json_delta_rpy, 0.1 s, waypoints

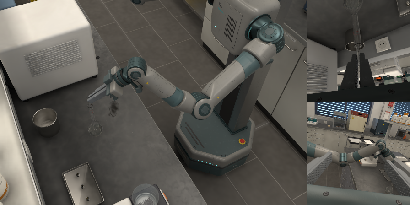R 404 -168 1395, 31 94 -14, 95 -30 7, 128. L 867 97 1152, 67 -32 -67, 43 90 0, 6. Camera 1041 964 2195, -30 -55 -78, -89 46 1

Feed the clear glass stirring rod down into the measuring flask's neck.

{"right": {"position": {"x": 0.1, "y": -0.3, "z": -0.1}, "rotation": {"roll": 0.0, "pitch": -0.1, "yaw": 0.0}}, "left": {"position": {"x": -0.4, "y": 0.0, "z": -11.1}, "grip": 0.00}}
